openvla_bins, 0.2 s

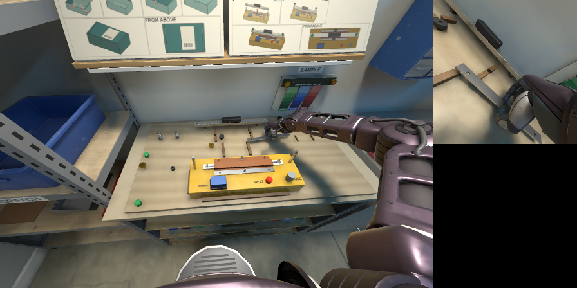R 251 -34 701, 0 66 75, -23 -73 64, 5, tips 15 26 91, 15 50 92, 6 37 55, -8 34 50, -18 34 45. Base. Camera 542, 0 -66 -75

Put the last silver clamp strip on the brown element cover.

123 121 112 129 129 128 0 128 128 128 128 128 128 128 128 127 128 128 128 128 128 128 128 128 128
